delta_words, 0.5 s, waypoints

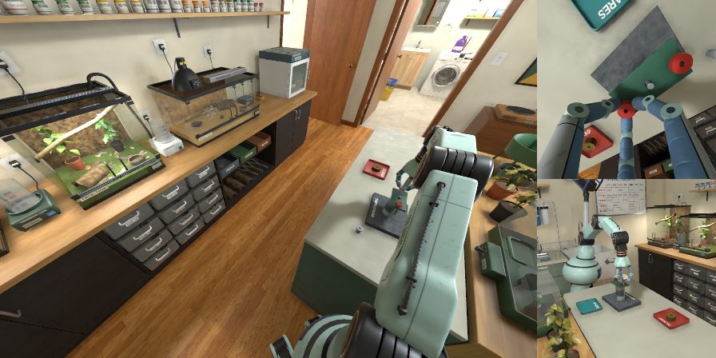R 604 580 554, 0 100 1, -97 0 25, 19, tips 0 -18 145, 15 8 146, -15 9 146. Base. Camera 739, 0 69 73, 100 0 0

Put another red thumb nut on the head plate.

R down 10 ccw 7 close 15t500513494i480489489m517488490 B500500500
